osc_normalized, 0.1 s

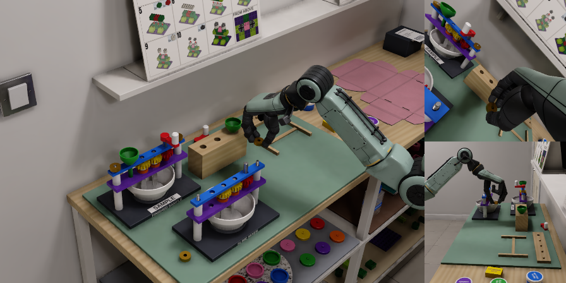R 596 -14 153, 7 -11 -99, 98 -17 8, 19, tips 19 34 149, 31 72 150, 8 72 150, -13 52 67. Base. Camera 115 1134 1000, 39 -72 -57, -87 -49 3

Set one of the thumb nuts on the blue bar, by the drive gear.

[-0.045, 0.122, 0.060, 0.027, 0.013, 0.061, 0.93, 0.000, 0.000, 0.000, 0.000, 0.000, 0.000, 0.000, 0.000, 0.000, 0.000, 0.000, 0.000, 0.000, 0.000, 0.000]
